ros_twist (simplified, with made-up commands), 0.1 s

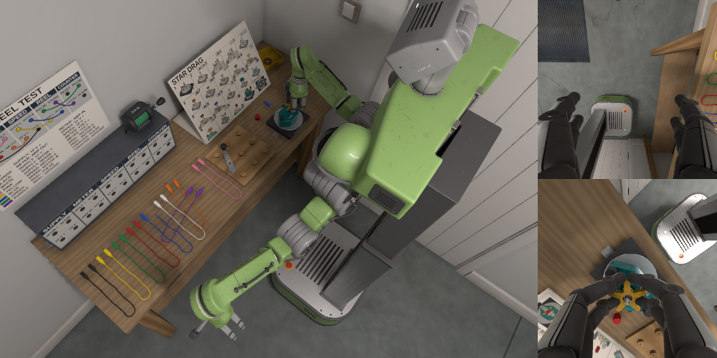R 456 -228 99, 0 0 -100, -78 63 0, 1, tips 19 -9 145, 18 8 145, -18 18 146, -18 -17 146. L 151 566 152, 1 -1 -100, 100 0 1, 126, tips 18 74 147, 18 -74 147, -18 -74 147, -18 74 147. Base. Camera -26 639 1309, 26 -39 -88, -79 -62 4

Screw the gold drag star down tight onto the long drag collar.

right_twist: {linear: {x: -0.011, y: 0.017, z: 0.000}, angular: {x: 0.04, y: 0.03, z: -2.09}}
right_gripper: {position: 0.000}
right_thumb: {thumb_x: 0.000, thumb_y: 0.000, thumb_z: 0.000}
right_index: {index_x: 0.000, index_y: 0.000, index_z: 0.000}
right_middle: {middle_x: 0.000, middle_y: 0.000, middle_z: 0.000}
right_ring: {ring_x: 0.000, ring_y: 0.000, ring_z: 0.000}
left_twist: {linear: {x: 0.000, y: 0.000, z: 0.000}, angular: {x: 0.00, y: 0.00, z: 0.00}}
left_gripper: {position: 0.126}
left_thumb: {thumb_x: 0.000, thumb_y: 0.000, thumb_z: 0.000}
left_index: {index_x: 0.000, index_y: 0.000, index_z: 0.000}
left_middle: {middle_x: 0.000, middle_y: 0.000, middle_z: 0.000}
left_ring: {ring_x: 0.000, ring_y: 0.000, ring_z: 0.000}
cmd_vel: {linear: {x: 0.000, y: 0.000}, angular: {z: 0.00}}
